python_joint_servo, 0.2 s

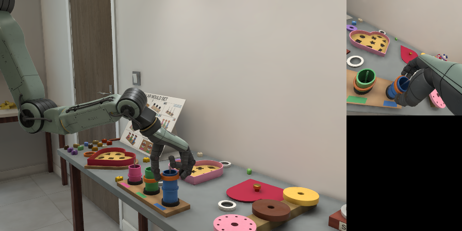R joints 74 18 87 26 -80 -39, 336 -521 911, 2 5 -100, 84 -54 -1, 59, tips 20 17 149, 31 95 150, 8 95 150, -13 48 78. Torso joints 745. Base. Camera -401 -1114 1262, 77 61 -17, 62 -79 -1
arm.servo_j([1.294, 0.322, 1.521, 0.449, -1.390, -0.689])
arm.gripper.move(0.059)
arm.move_thumb(0.020, 0.017, 0.149)
arm.move_index(0.031, 0.095, 0.150)
arm.move_middle(0.008, 0.095, 0.150)
arm.move_ring(-0.013, 0.048, 0.078)
torso.move(0.745)
base.move(0.000, 0.000, 0.000)

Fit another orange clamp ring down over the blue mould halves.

arm.servo_j([1.294, 0.324, 1.526, 0.449, -1.395, -0.686])
arm.move_index(0.031, 0.096, 0.150)
arm.move_ring(-0.013, 0.048, 0.079)
